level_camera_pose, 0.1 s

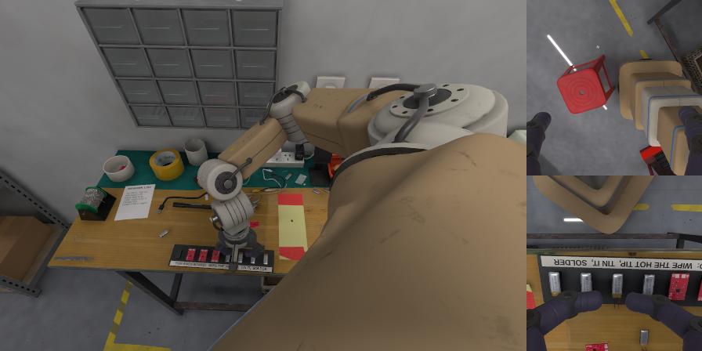R -59 650 256, 1 100 0, -100 1 8, 20, tips 0 -19 130, 0 18 130. L -378 350 -160, 0 100 0, 57 0 82, 126, tips 0 75 146, 0 -74 147. Base. Head -55 50. Camera 689, 0 77 64, 100 0 0
R485662314501600500400501508020t500500500i500500500 L406588210500600500557500582126t500500500i500500500 B500500500 E500500

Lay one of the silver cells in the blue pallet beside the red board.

R484665314500600500400500508020t500500499
